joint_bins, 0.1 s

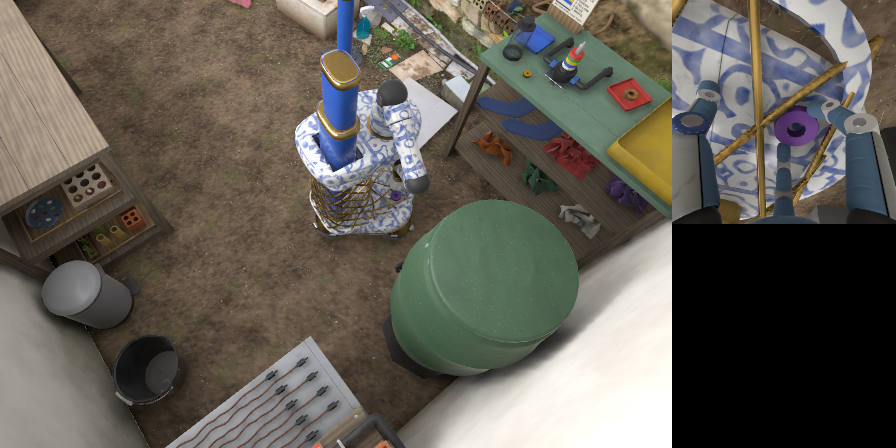R joints 97 118 12 109 14 -49 -15, 127 -81 279, 1 -1 -100, -14 -99 0, 89, tips 0 -82 147, 33 19 148, -33 19 147. Torso joints 400. Base. Camera -639 -836 2206, 20 35 -91, 88 -48 1

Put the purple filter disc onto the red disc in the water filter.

128 127 128 129 128 128 128 133 128 128 128 128 128 128 128 128 128 128 128 128 128
